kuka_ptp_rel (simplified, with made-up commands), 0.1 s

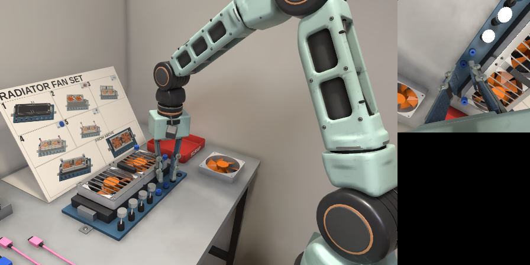R joints 21 26 14 105 -8 50 27, 498 -78 59, 0 0 -100, 50 87 0, 25. Torso joints 235. Base. Camera 54 441 505, 51 -75 -42, -80 -59 9

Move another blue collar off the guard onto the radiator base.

PTP_REL {A1 0.11, A2 -1.16, A3 0.11, A4 -1.31, A5 0.49, A6 2.46, A7 -0.42}
GRIP(25.4)
